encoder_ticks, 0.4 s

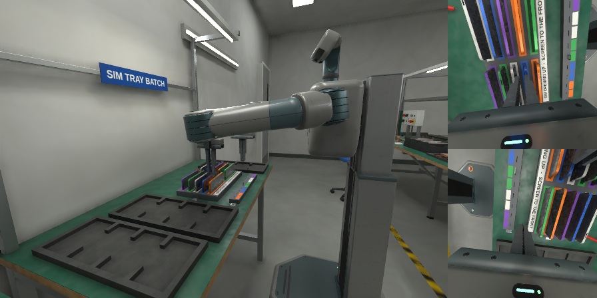R joints 92 29 -95 124 -91 85 5, 467 -81 920, -1 0 -100, 100 0 -1, 2. L joints 82 30 -86 105 84 -92 -15, 579 108 895, 0 0 -100, -100 0 0, 14. Torso joints 683. Base. Camera 152 996 1193, 37 -91 -19, -93 -37 -2
3093,2378,964,3458,1012,3018,2100,2,2986,2386,1067,3237,2999,1003,1874,14,683,0,0,2048

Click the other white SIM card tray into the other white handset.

3094,2345,978,3185,1036,3031,1860,0,2980,2384,1061,3414,2997,991,2053,14,683,0,0,2048
